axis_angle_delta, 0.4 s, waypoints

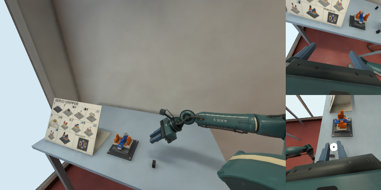R 409 -263 964, 40 62 -68, 84 -54 0, 23. L 439 270 981, 51 -52 -69, -71 -71 0, 110. Base. Camera 111 -44 1360, 81 -44 -39, -48 -88 0

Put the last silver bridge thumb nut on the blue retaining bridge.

right position: 1.4 8.2 -2.1; rotation: 0.06 -0.01 1.00 16.9; gripper: 0.0
left position: 0.0 0.0 0.0; rotation: -0.65 -0.45 0.61 0.3
base: 0.0 0.0 0.0
